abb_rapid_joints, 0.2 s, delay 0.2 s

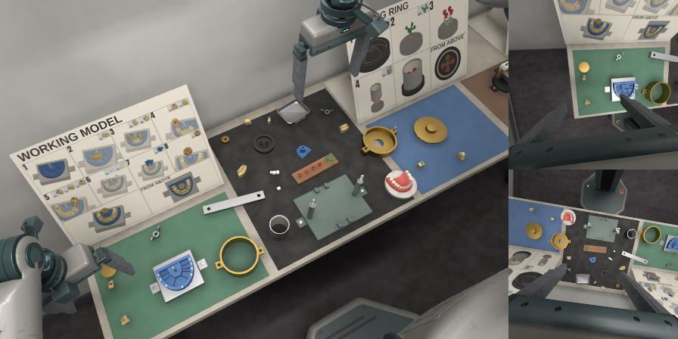R joints 121 16 -97 81 -61 97 -115, 602 -37 1188, 0 0 -100, 0 100 0, 128. L joints 102 83 -90 99 100 -99 21, 487 568 1007, 1 -13 -99, 7 -99 13, 128. Torso joints 660. Base. Camera 162 344 1810, 45 -20 -87, -47 -88 -4
T_ROB_R: MoveAbsJ [121.4,16.3,-96.6,81.2,-60.6,97.0,-115.0], vmax, fine, tool0;
T_ROB_R: g_MoveTo 128.0;
T_ROB_L: MoveAbsJ [102.3,82.7,-89.6,98.5,100.5,-99.1,21.3], vmax, fine, tool0;
T_ROB_L: g_MoveTo 128.0;
Set_torso [660.2];
Set_base [0.0,0.0,0.0];

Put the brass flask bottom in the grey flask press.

T_ROB_R: MoveAbsJ [121.4,16.3,-96.6,81.4,-60.7,96.9,-114.9], vmax, fine, tool0;
T_ROB_L: MoveAbsJ [106.6,79.3,-93.7,98.1,97.8,-100.7,20.7], vmax, fine, tool0;
Set_torso [661.4];
Set_base [0.0,0.1,0.0];
